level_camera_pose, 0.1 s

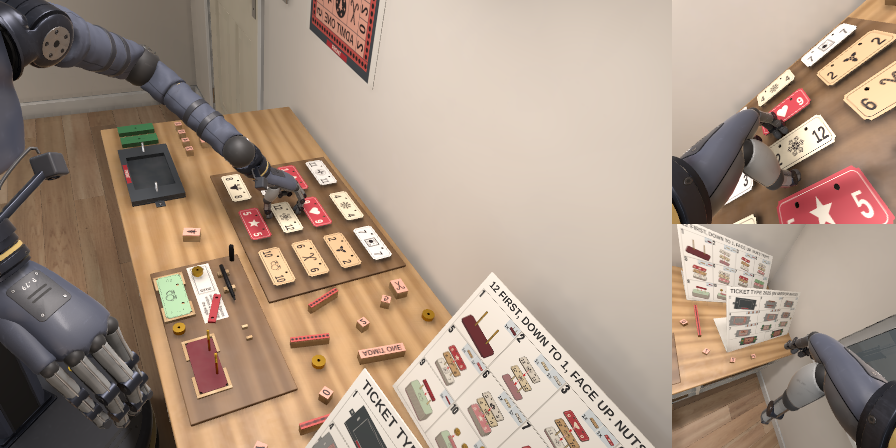R -201 475 315, 0 100 0, 92 0 -39, 96, tips 15 -12 123, 21 106 124, 4 106 125, -13 107 122, -28 104 102. L -53 859 1075, 2 100 2, -91 3 -42, 60, tips 15 -9 124, 23 -84 125, 6 -84 126, -10 -40 66, -22 -39 59. Base. Camera 882, 6 64 77, 100 -10 0
R450619329500600500592500461096t500500500i500500500m500500500r500500500l500500500 L487715519502600502409503458060t500500500i500500500m500500500r500500500l500500500 B500500500

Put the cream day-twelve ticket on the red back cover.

L487715519503600502409503458059t500497500i500502500m500502499
